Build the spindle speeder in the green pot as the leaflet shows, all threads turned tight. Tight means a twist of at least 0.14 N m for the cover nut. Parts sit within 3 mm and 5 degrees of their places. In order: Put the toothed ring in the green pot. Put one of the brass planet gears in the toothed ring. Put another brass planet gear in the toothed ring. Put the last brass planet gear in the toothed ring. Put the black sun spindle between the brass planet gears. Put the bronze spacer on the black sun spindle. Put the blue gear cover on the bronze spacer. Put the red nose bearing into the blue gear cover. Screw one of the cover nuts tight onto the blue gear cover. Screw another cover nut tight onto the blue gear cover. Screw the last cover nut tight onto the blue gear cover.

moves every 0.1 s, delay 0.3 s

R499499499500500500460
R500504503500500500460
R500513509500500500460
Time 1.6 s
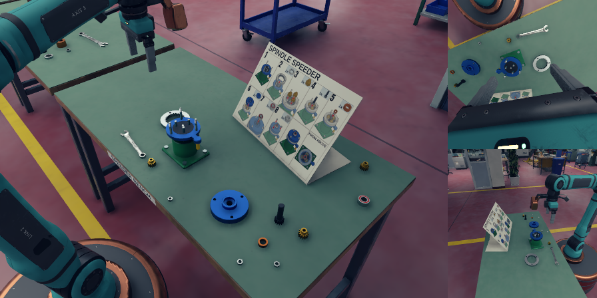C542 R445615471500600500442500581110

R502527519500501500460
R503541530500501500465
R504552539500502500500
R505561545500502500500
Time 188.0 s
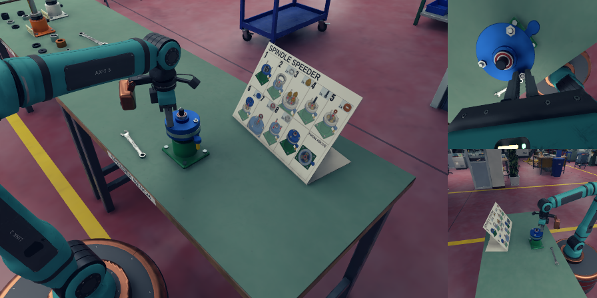C542 R461660457500600500506500400012

R499499499500573500500
R499499499500573500500
R499499499500573500500
R499499499500573499500
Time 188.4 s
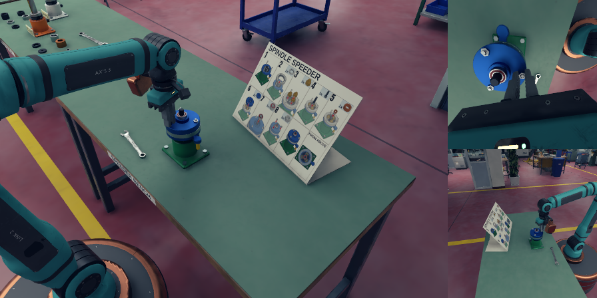C542 R461660457500600500426500433012

R499499499500573499500
R499499500500573499500
R499499500500573500500
R499499500500574500500
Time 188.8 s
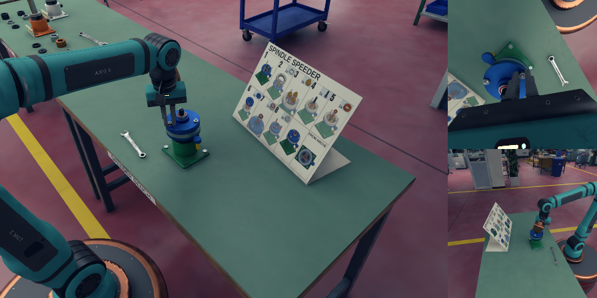C542 R460660457500600500400500509012

R499499500500574499500
R499499500500574499500
R499499500500573500500
R499499500500573500500
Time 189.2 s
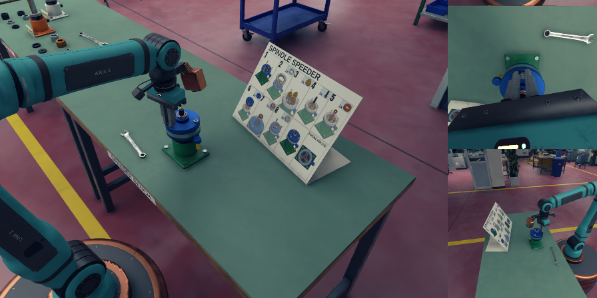C542 R460660457500600500432499573012

R499499500500573500500
R500499500500573500500
R500499500500574500500
R500499500500574500500
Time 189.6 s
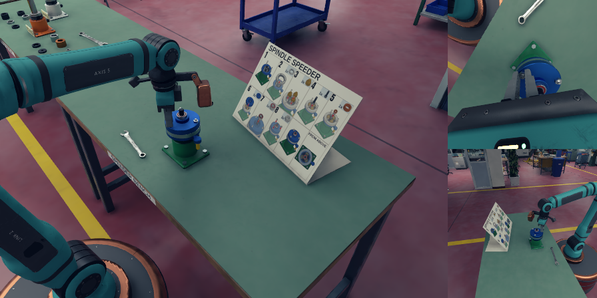C542 R460660457500600501508499600012

R500499500500574500500
R500499500500573500500
R500499500500573500500
R500499500500572500500
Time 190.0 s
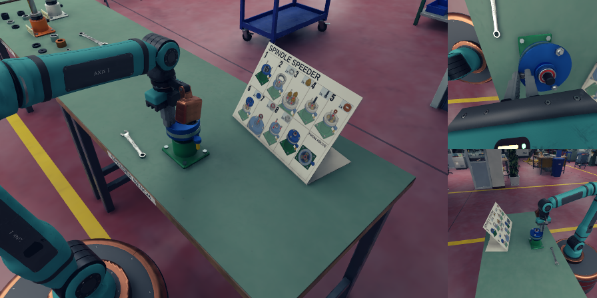C542 R460660458501600500579499561012

R500499499500555500500
R500499499500532500500
hold
R500499499500504500500
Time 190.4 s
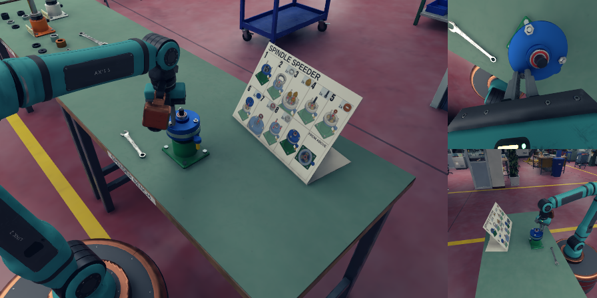C542 R461660458501600500598499482012

hold
hold
hold
R499499500500501500510
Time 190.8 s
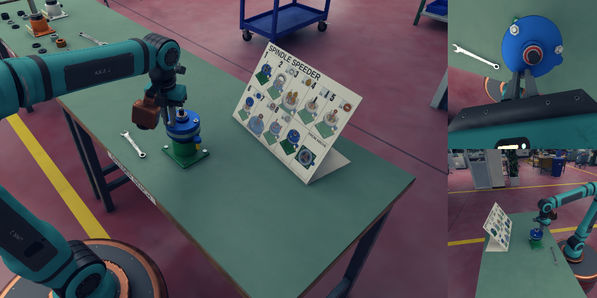C542 R461660458500600500597500476012

R499499500500501500507
hold
R499499499
R499499499500491500500
R499498498500470500500
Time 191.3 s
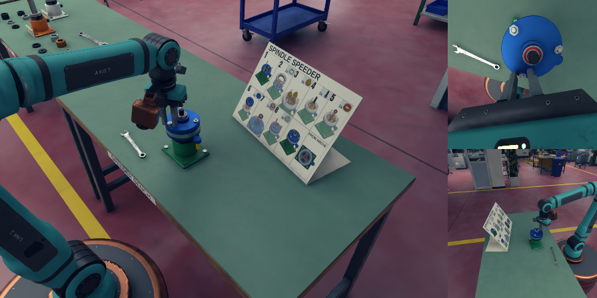C542 R461660458500600500597500475019

R499498498500448500500
R500498499500434500500
R500498499500429500500
R500499500500427500500
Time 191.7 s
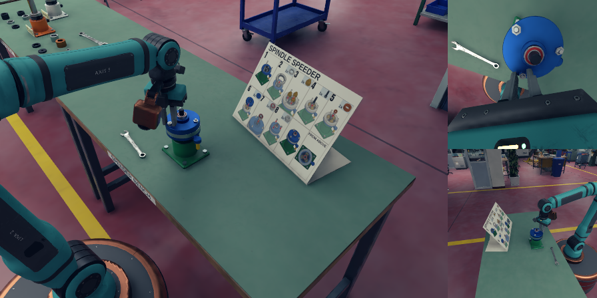C542 R460660458500600500600500492019

R499499499500427500500
R499499499500427500500
R499499499500427500500
R499499499501426500500
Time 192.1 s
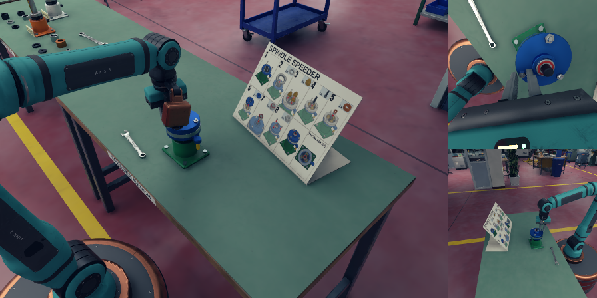C542 R461660458500600500576500565019

R499499499501426500500
R499499499501426500500
R499499499500427500500
R499499500500427500500
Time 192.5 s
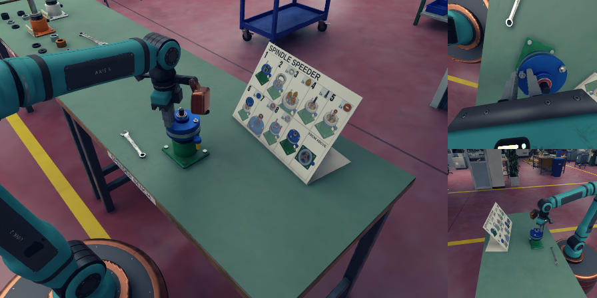C542 R461660457500600500492500600019

R499499500500427500500
R500499499500427500500
R500499499500426500500
R500499499500426500500
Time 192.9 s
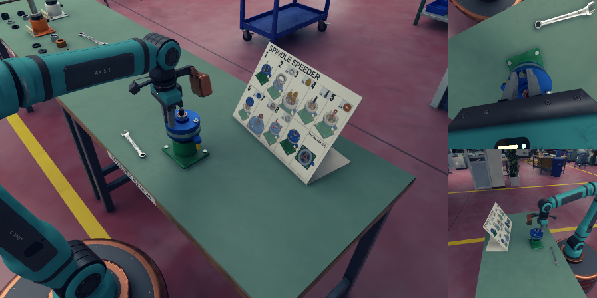C542 R460660458500600500421500562019

R499499499500426501500
R499499499500427501500
R499499499500427501500
R500499500500427500500
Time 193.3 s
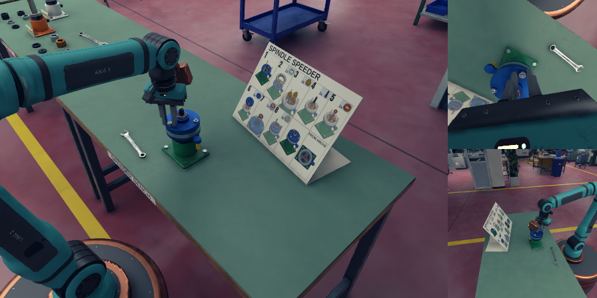C542 R461660457500600500400500493019

R500499500500427500500
R500499500500427500500
R499499499500426501500
R499499499500432501500
